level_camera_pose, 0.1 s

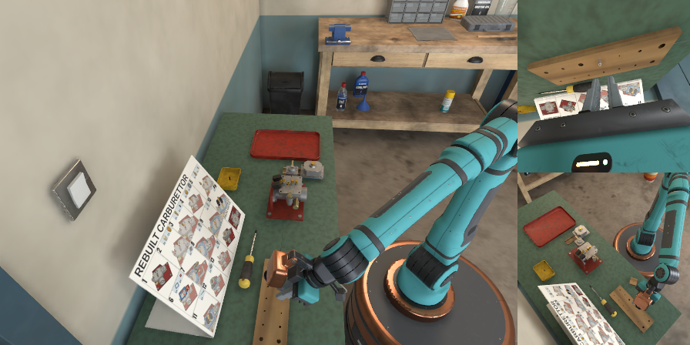R 27 808 426, -62 78 8, -13 0 -99, 14. Camera 871, -3 66 75, 100 4 0
R507702356438578508487500401014

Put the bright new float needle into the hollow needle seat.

R507708356438578509486500401014
